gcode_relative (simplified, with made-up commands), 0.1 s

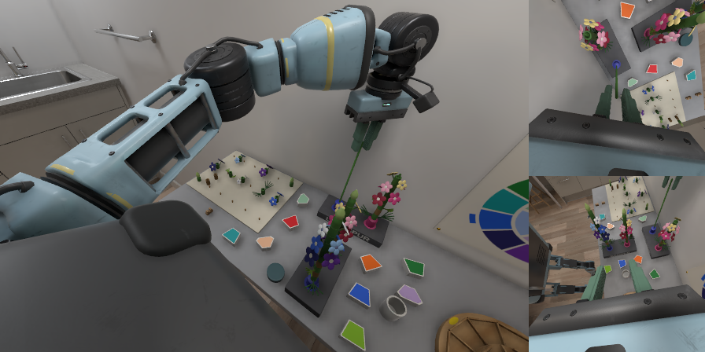R 463 -91 329, -8 67 -73, 99 12 0, 42. L 624 174 258, 0 0 -100, -83 56 1, 18. Base. Head 44 42. Camera 178 58 521, 53 52 -67, 70 -71 0

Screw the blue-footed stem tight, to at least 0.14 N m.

T2 G91 G1 X-0.1 Y0.2 Z-3.0
